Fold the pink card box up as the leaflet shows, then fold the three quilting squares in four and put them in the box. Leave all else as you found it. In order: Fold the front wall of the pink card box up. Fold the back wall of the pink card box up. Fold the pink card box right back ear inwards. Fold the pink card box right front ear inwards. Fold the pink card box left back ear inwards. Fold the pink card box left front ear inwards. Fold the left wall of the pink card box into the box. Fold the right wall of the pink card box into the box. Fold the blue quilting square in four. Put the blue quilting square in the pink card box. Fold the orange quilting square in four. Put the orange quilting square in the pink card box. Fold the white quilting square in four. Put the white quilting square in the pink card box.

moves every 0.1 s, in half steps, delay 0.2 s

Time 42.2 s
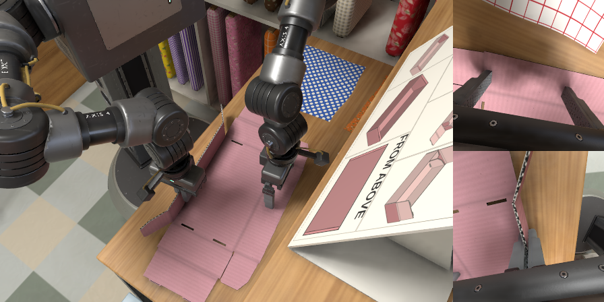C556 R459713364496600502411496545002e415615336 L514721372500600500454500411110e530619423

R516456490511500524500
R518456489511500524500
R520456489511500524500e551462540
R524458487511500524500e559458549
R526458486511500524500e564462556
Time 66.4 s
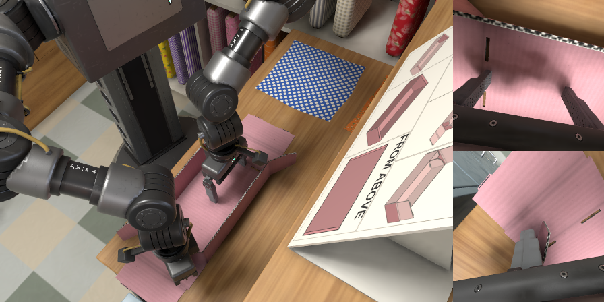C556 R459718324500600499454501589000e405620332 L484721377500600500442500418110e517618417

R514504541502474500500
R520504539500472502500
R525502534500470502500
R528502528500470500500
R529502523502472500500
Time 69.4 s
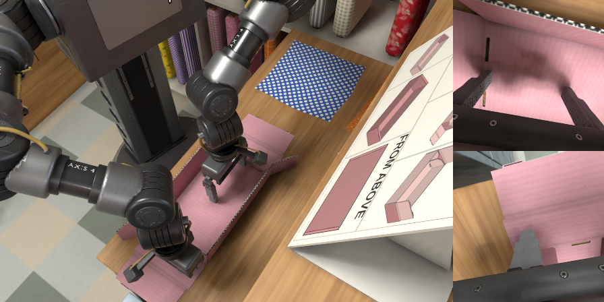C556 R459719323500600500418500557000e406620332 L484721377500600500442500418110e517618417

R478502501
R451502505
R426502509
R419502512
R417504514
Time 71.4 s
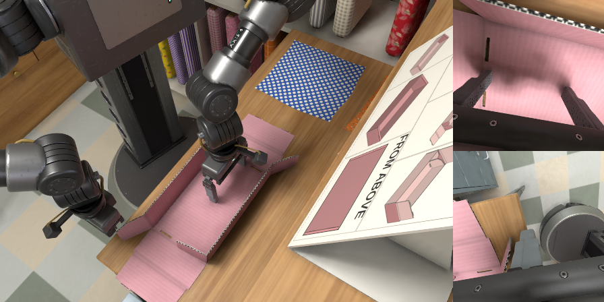C556 R419719348500600500418500557000e370621328 L484721377500600500442500418110e517618417

R543502484
R530502464
R523502453
R524502451
R528502460
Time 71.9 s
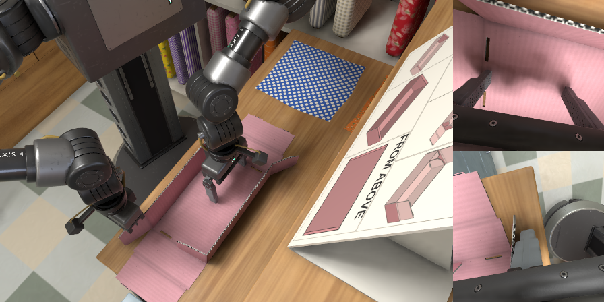C556 R428718345500600500418500557000e378620328 L484721377500600500442500418110e517618417

R531502468
R532502476
R531502480
R535502483
R540502488
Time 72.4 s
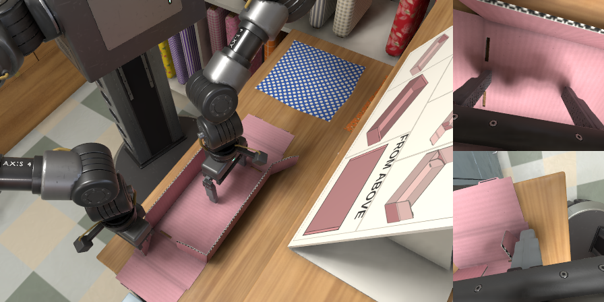C556 R434718337500600500418500557000e383621328 L484721377500600500442500418110e517618417

R543502496e544494505
R544502505
R541502512
R538504518
R535504521
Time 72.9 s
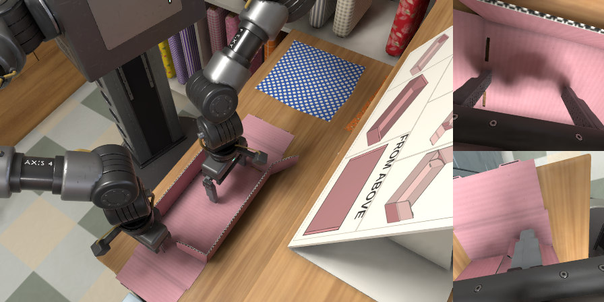C556 R444718337500600500418500557000e392620329 L484721377500600500442500418110e517618417

R535502525
R528502528
R522502532
R515502535
R511502536
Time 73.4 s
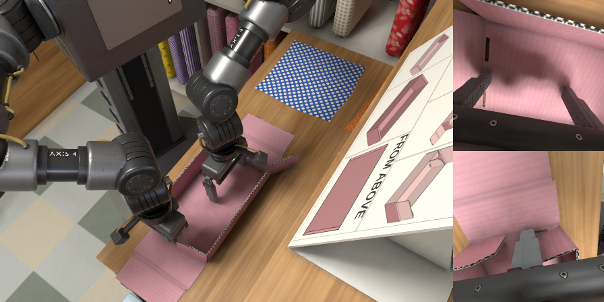C556 R451718343500600500418500557000e400621330 L484721377500600500443500418110e517618417

R503504537
R497504536
R491502531
R492502525
R496502516
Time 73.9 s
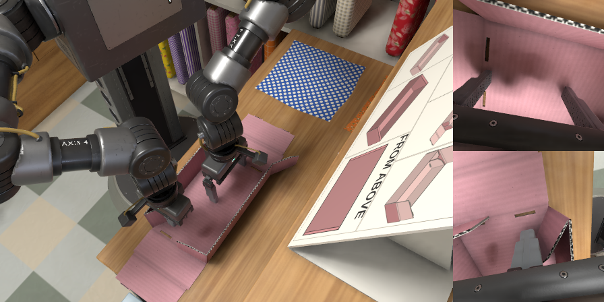C556 R452718353500600500418500557000e403621331 L484721377500600500443500418110e517618417

hold
hold
hold
R505502481e500490502
R509502465e494494499
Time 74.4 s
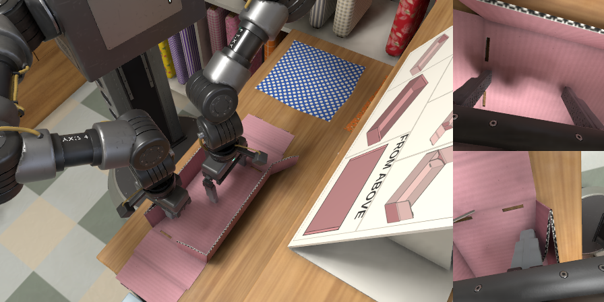C556 R451718355500600500418500557000e403621331 L484721377500600500443500418110e517618417

R509502453e492496499
R505502452
R495502453
R488502456
R482502461
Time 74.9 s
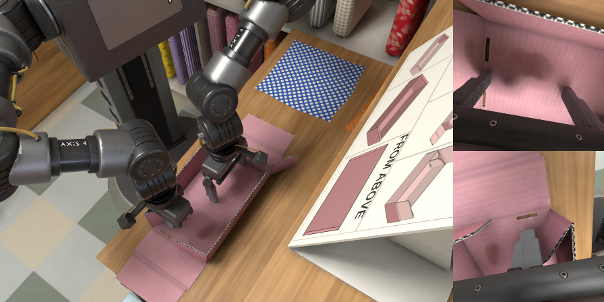C556 R452718347500600500418500557000e401620330 L484721377500600500443500418110e517618417

R479502464
R474502468
R472504472
R473504480
R476500484
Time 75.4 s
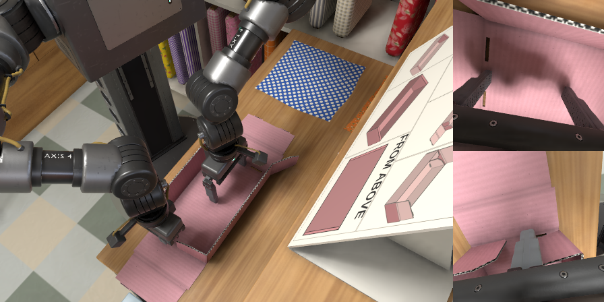C556 R447718339500600500418500557000e394621329 L484721377500600500443500418110e517618417

R485488490
R491472493
R497454495
R498440498e491452509
R501438496e489454508
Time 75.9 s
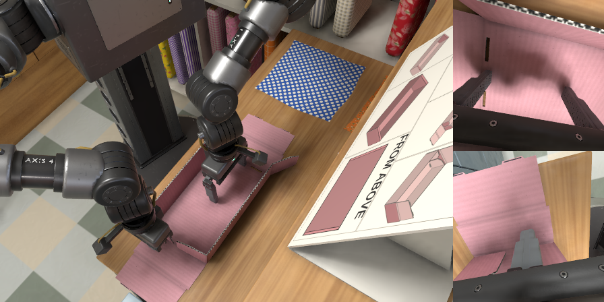C556 R443715336500600500418500557000e388618329 L484721377500600500443500418110e517618417

R501446496e493460509
R500470498
hold
hold
R501504496
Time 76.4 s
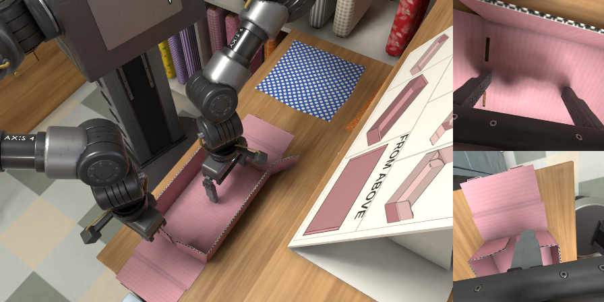C556 R442703336500600500418500557000e387610330 L484721377500600500443500418110e517618417

hold
hold
R508502501500500500510 L498516500
R514500504500500500512 L500508500
R519500509 L500498500
R521498511500500500513 L500484500
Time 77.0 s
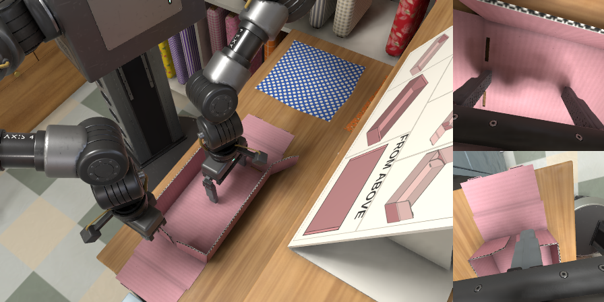C556 R444703337500600500418500557012e388610330 L484721377500600500443500418110e517618417

R522496515 L502464500
R524496518500500500513 L504448501500500500495
R529500523 L508438499
R537502524500500500519 L509434497500500500495
R544502529 L512440498
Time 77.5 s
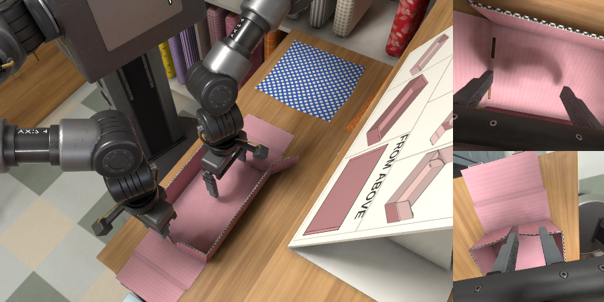C556 R450702341500600500418500557040e393610331 L484711376500600500443500418100e518612419

R550502532500500500523 L518452501500500500485
R550502534 L532470505
R546504531500500500514 L547484507500500500475
R539504526 L567494512
R531506523500500500504 L580496516500500500469
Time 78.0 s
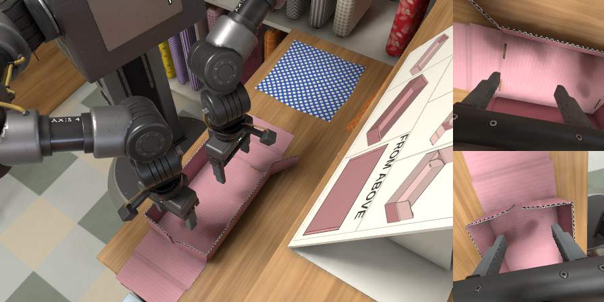C556 R460703347500600500418500557080e405610334 L490702377500600500443500418072e522604423

R522510517 L584496517
R514518514500500500503e519506505 L583498514500500500475
R511528510 L575500509
R507538507 L570502504502498500482
R507544507 L563504501
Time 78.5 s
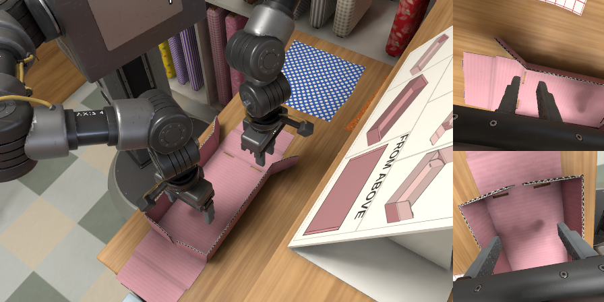C556 R465706351499600500418500557087e412612336 L509701380500600499443499418023e533603430

R505544507500500498503 L559506499500500500491
R503542505 L547508499
R501538504 L533512499
R500536502 L516522500
R500532500 L506534501
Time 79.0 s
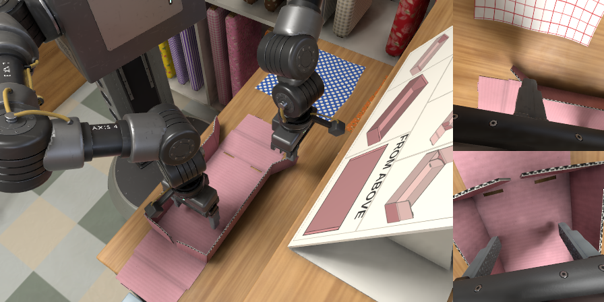C556 R466716353500600500418500557090e415619335 L522703380499600500443500418000e538604433

R500528498 L500550500
R502524500 L500562502
R502522500 L500562502
R502520500 L500552502
R502522500 L500532498
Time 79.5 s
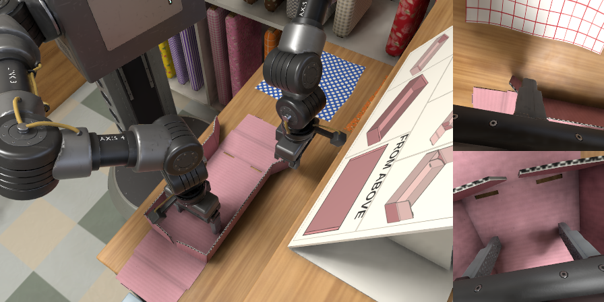C556 R466721352500600500418500557090e416623335 L522716381500600500443500418000e539612431

hold
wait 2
L502502498
hold
L503504496
L505504495
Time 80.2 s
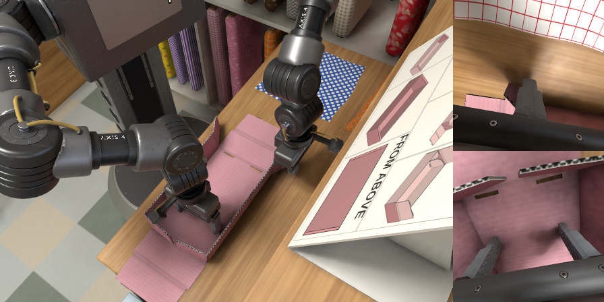C556 R466721352500600500418500557090e416624335 L522719381500600500443499418000e539615430

hold
hold
hold
L494502513500496500500
L488502528500494500500
L480502539500494500500
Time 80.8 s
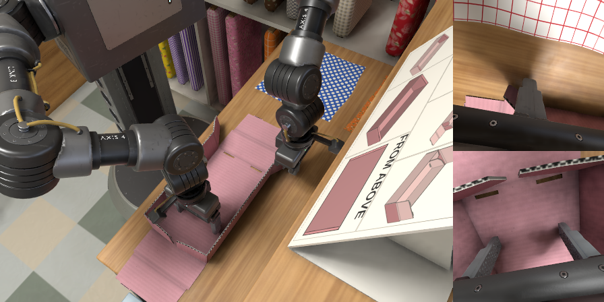C556 R466721352500600500418500557090e416624335 L523719380500600500443499418000e539615431

L478502539502496500500
L473502534502498500500
L474502526
L473502520
L471502516
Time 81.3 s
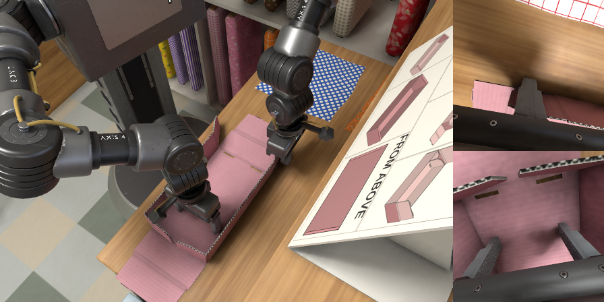C556 R466721352500600500418500557090e416624335 L517719389500600500446500416000e542614434

L466502511
L461502504
L458504498
L459504492
L462502484500502500500
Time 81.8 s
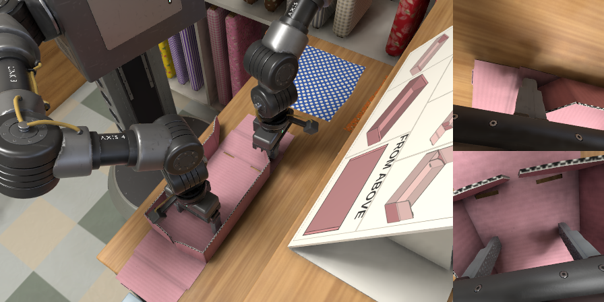C556 R466721352500600500418500557090e416624335 L509719393500600500446500416000e540614432

L465500477500504500500
L468502473
L470502469500504500500
L475502466
L479502463
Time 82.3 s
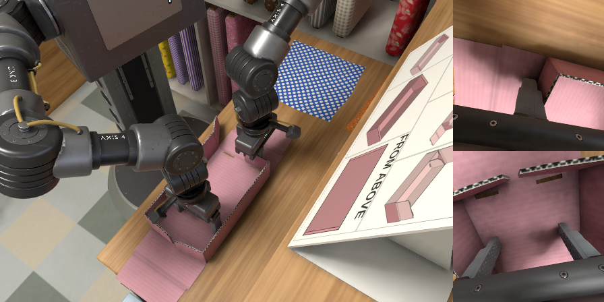C556 R466721352500600500418500557090e416624335 L500719388500600500444500417000e533615426

L488502462
L494502461
L500502460
L506502458
L510502463
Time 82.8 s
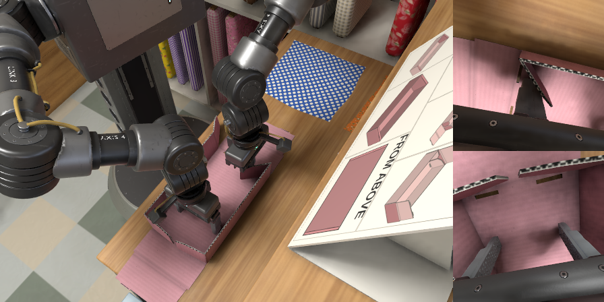C556 R466721352500600500418500557090e416624335 L496719381500600500444500417000e527616422

L511502469
hold
L505502491
hold
L502502498
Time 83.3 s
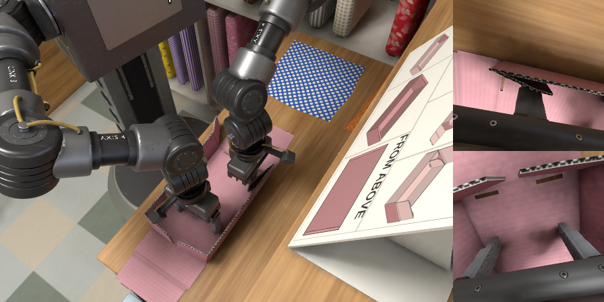C556 R466721352500600500418500557090e416624335 L498719374500600500444500417000e524617420

L499502510
L494502523
L494504538
L499504544
L506502543
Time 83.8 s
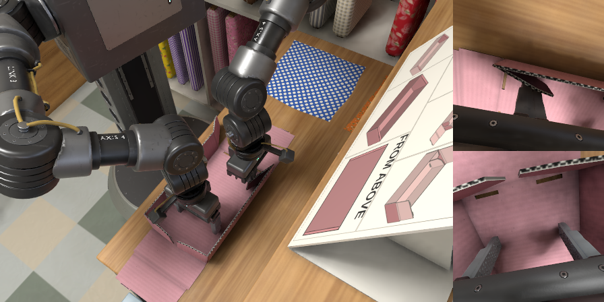C556 R466721352500600500418500557090e416624335 L497719378500600499444500417000e526616422

L514502539502502502500e527486520
L521502534
L527502532502500500500
L532502529
L539502526
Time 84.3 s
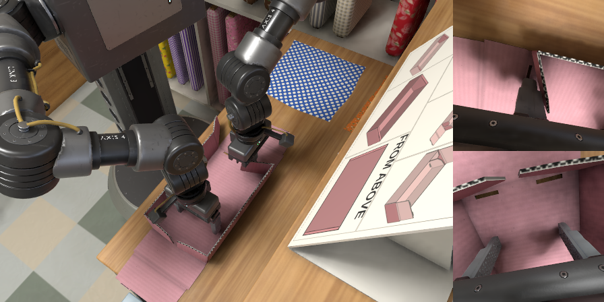C556 R466721352500600500418500557090e416624335 L500719388500600500443500418000e533614426

L541504522
L538502516
L527502508
hold
hold
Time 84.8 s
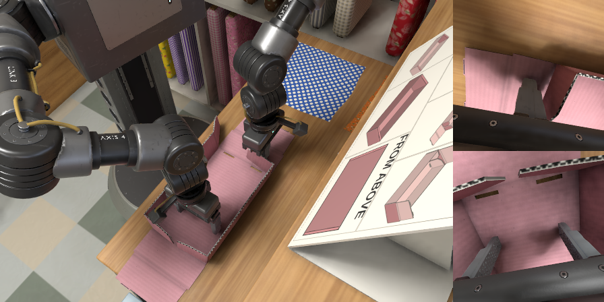C556 R466721352500600500418500557090e416624335 L507719393500600500443500418000e540613432

hold
L489502519
L476502541
L464502561
L459502569
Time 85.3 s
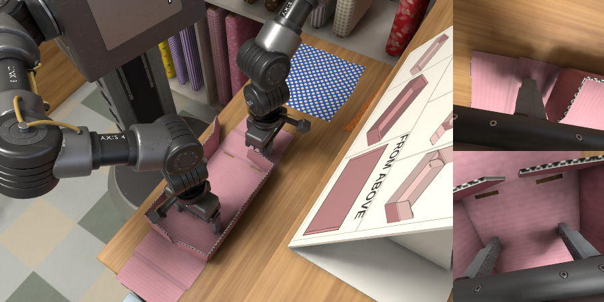C556 R466721352500600500418500557090e416624335 L505719398500600500443500418000e540613432

L455502570
L454502566
L452502562
L451502557
L449502555e471498477
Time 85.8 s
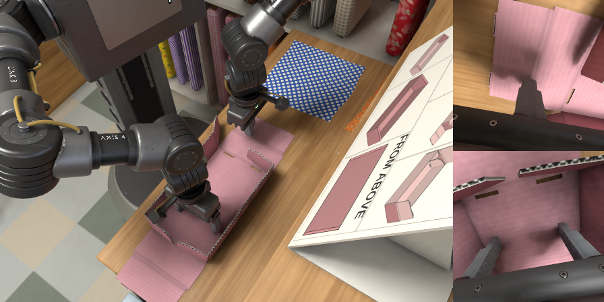C556 R466721352500600500418500557090e416624335 L495719413500600500443500418000e540612432

L450502551e464498472
L455502546e464500472
L458502538e467504475
L456502524e460504472
L450502509e450502468
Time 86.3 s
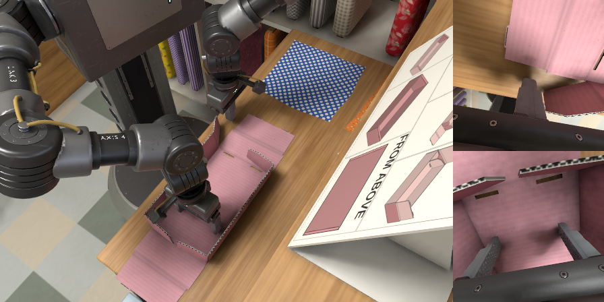C556 R466721352500600500418500557090e416624335 L483719427500600500443500418000e533613426

L447500490e446500468
L449502478e450502472
L463502462e465500481
L481502451e481500491
L500502443e500498500
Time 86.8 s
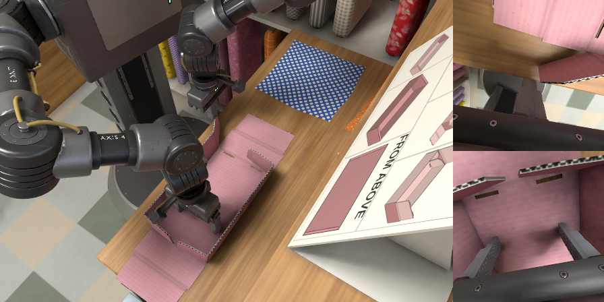C556 R466721352500600500418500557090e416624335 L471719423500600500443500418000e521613420

L512502445
L530500462
L541500480
L552502492
L552502494
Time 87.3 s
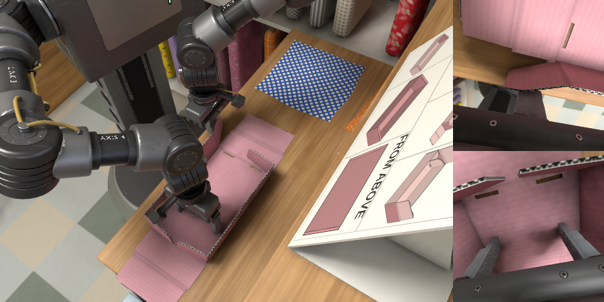C556 R466721352500600500418500557090e416624335 L476719414500600500443500418000e524613421

L548502489
L539502482
L534502477
L530502476
L527502470
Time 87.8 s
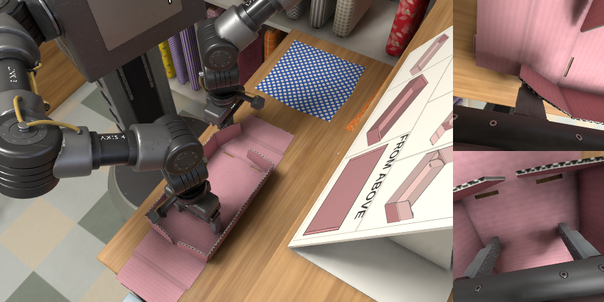C556 R466721352500600500418500557090e416624335 L486719411500600500443500418000e532613426

L524502463
L516502458
L511502457
L505502456
L499502455
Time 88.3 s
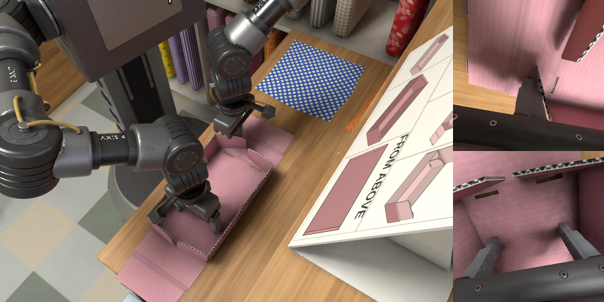C556 R466721352500600500418500557090e416624335 L490719403500600500443500418000e533613427

L492502456
L486502459
L479502463
L473502468
L470502471
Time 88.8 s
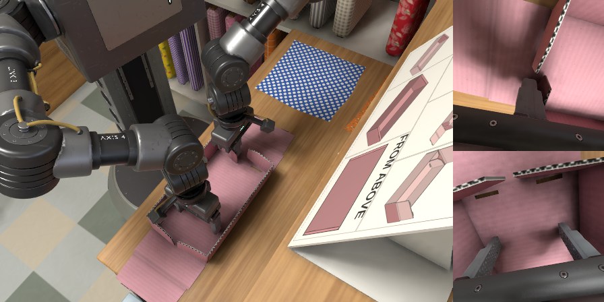C556 R466721352500600500418500557090e416624335 L487719393500600500443500418000e528614423

L469502475
L467502479
L466502487e470494485
L467502491e474494488
L472500496
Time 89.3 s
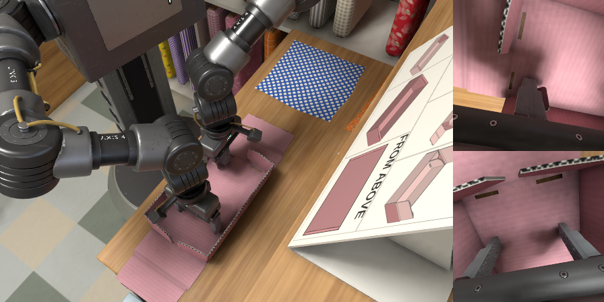C556 R466721352500600500418500557090e416624335 L479719389500600500443500418000e521615419

L484502498
hold
hold
hold
L518502499
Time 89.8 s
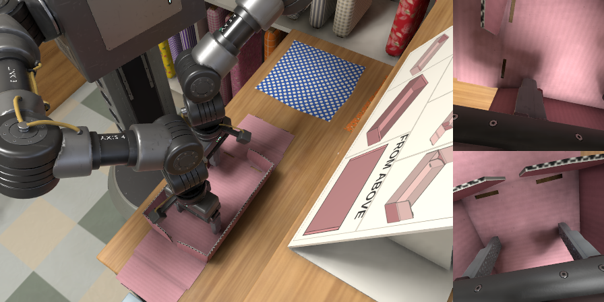C556 R466721352500600500418500557090e416624335 L476719389500600500443500418000e517614418

L534502501
L548502505
L547502511
L540502518
L533502525
L528502528
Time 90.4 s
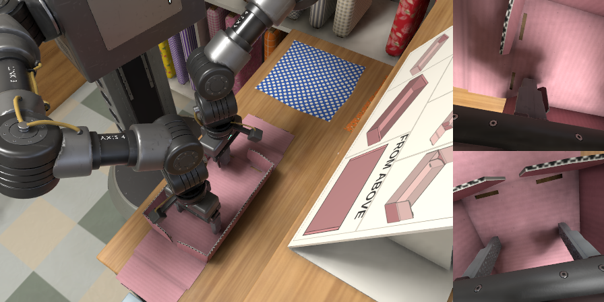C556 R466721352500600500418500557090e416624335 L484719391500600500443500418000e525614421

L526502532
L521502536
L514502539
L508502538
L503502535
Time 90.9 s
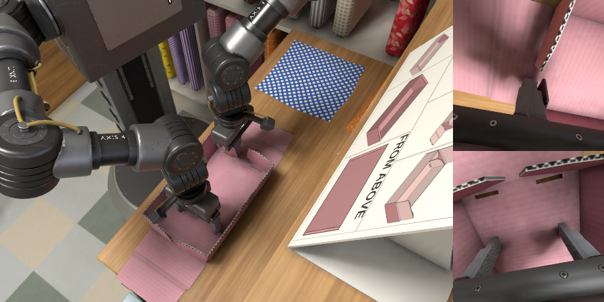C556 R466721352500600500418500557090e416624335 L489719399500600500443500418000e532613426

L501502522
L501502508
hold
hold
L514500502500500502510
